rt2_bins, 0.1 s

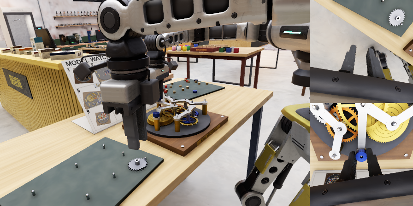R 501 -160 98, 0 0 -100, 54 84 0, 21. L 548 265 167, 0 0 -100, -40 -92 0, 22. Base. Camera 506 600 363, 1 -93 -36, -100 1 -7

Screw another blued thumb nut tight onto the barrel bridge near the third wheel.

0 128 128 128 128 128 85 254 128 128 128 128 128 128 204 128 128 128
